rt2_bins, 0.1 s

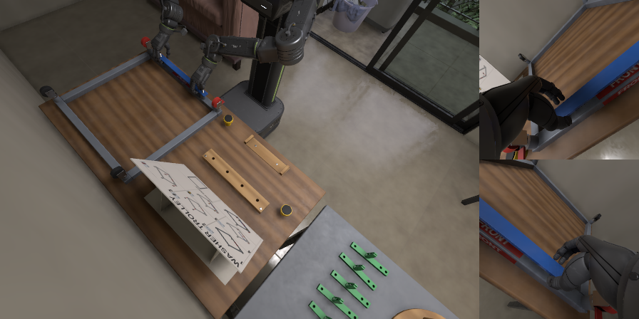R 537 -178 863, 1 1 -100, 100 0 1, 31, tips 12 17 104, 21 60 105, 6 61 106, -9 36 47, -18 35 43. L 540 72 866, 1 0 -100, -100 1 -1, 31, tips 13 -17 105, 20 -61 105, 6 -61 105, -8 -36 48, -18 -35 43. Base. Camera 1012 676 1671, -38 -26 -89, -69 72 8

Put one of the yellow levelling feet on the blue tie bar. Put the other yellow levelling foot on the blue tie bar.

0 128 128 128 128 128 128 128 128 128 128 128 128 128 128 128 128 128 128 128 129 127 131 128 128 128 128 128 128 128 128 128 128 128 128 128 128 128 128 128 128 131 128 128 129 128 128 128
